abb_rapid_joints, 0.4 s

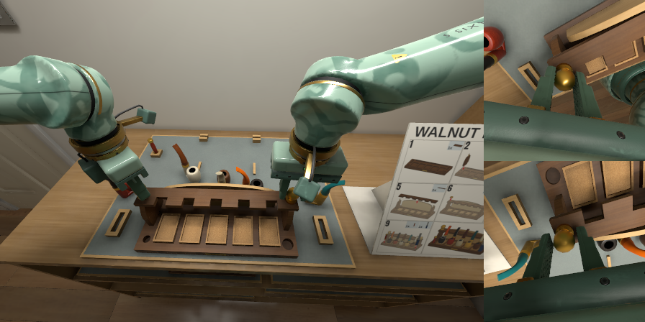R joints 139 26 -119 124 -89 77 66, 402 -97 139, 0 0 -100, 7 100 0, 32. L joints 129 57 -109 131 133 -100 61, 401 227 139, 0 0 -100, -65 -76 0, 24. Torso joints 222. Base. Camera 197 3 454, 68 2 -73, 3 -100 0
T_ROB_R: MoveAbsJ [139.5,26.5,-118.8,123.5,-88.7,76.8,66.2], vmax, fine, tool0;
T_ROB_R: g_MoveTo 32.2;
T_ROB_L: MoveAbsJ [129.0,57.1,-108.8,130.9,133.5,-100.3,61.2], vmax, fine, tool0;
T_ROB_L: g_MoveTo 24.3;
Set_torso [221.6];
Set_base [0.0,0.0,0.0];

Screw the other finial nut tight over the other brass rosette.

T_ROB_R: MoveAbsJ [138.9,26.9,-118.1,123.6,-89.3,77.5,16.8], vmax, fine, tool0;
T_ROB_L: MoveAbsJ [120.6,58.2,-99.9,131.1,133.7,-106.2,15.6], vmax, fine, tool0;
T_ROB_L: g_MoveTo 0.0;
